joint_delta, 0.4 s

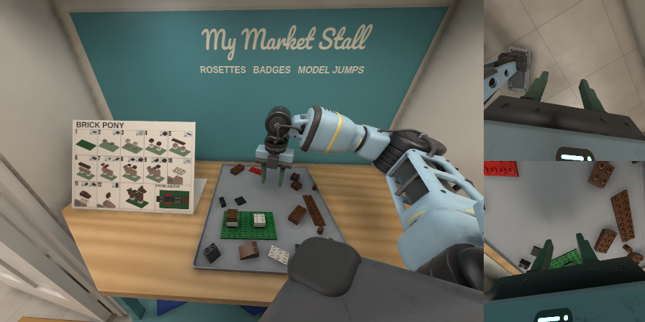R joints 124 80 -84 111 -86 99 -86, 432 -447 943, -1 0 -100, -89 -45 1, 45. L joints 22 15 -69 25 -133 21 -156, -33 293 260, -32 0 -95, 1 100 0, 60. Torso joints 362. Base. Head -45 31. Camera 194 -64 1286, 61 -61 -52, -71 -71 0

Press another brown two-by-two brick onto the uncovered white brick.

R463563516359464489405500 L500500500500500500500500 B500500500
